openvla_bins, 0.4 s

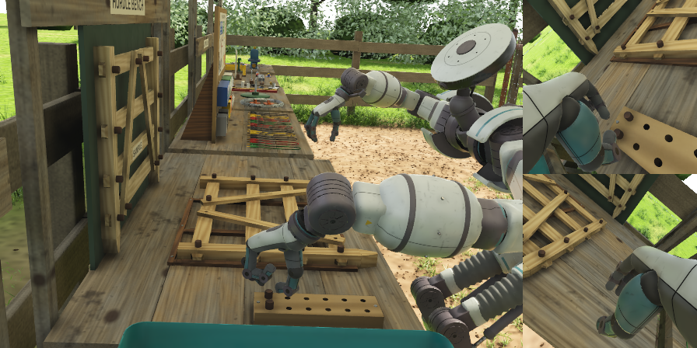R 246 -146 2014, -4 96 29, -98 2 -20, 52, tips 21 22 153, 30 94 155, 5 94 155. L 16 231 1017, -8 95 30, 84 22 -49, 11, tips 24 -36 133, 26 -81 135, 9 -54 92. Base. Camera 588, 5 -96 -29

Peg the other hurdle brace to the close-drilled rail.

128 128 128 128 128 128 111 128 128 128 128 128 128 128 128 128 127 143 132 128 128 128 25 128 128 128 128 128 128 128 128 128 128 128 128
